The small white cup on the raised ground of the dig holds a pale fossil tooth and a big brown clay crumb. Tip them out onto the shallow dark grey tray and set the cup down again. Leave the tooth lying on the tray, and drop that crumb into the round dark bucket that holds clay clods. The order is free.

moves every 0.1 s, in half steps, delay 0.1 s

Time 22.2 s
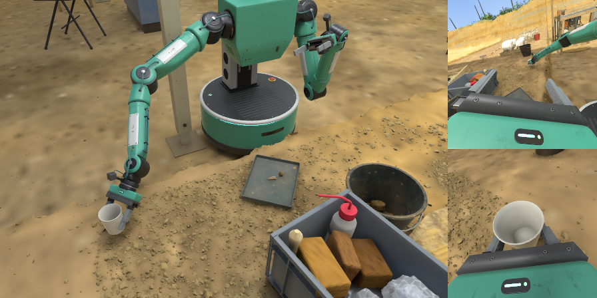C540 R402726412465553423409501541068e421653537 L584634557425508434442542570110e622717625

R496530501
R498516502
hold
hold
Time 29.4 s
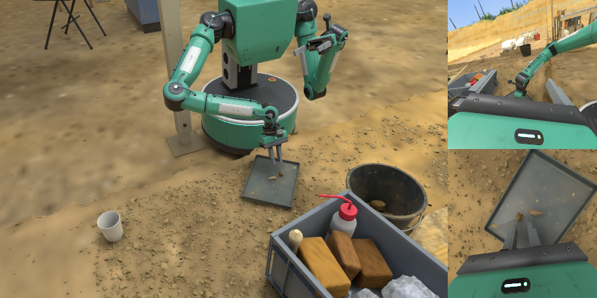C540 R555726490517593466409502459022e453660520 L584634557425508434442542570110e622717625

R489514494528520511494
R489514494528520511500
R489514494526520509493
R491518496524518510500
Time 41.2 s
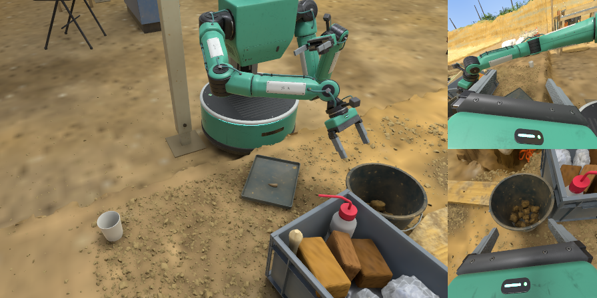C540 R610672447543572445421500439110e499639510 L585634557425508434442542570110e622717625

hold
hold
hold
hold
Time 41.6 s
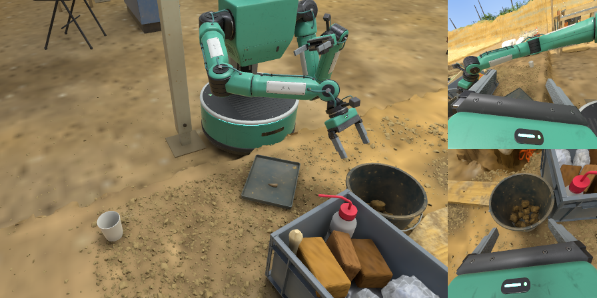C540 R610672447543572445421500439110e499639510 L585634557425508434442542570110e622717625

done
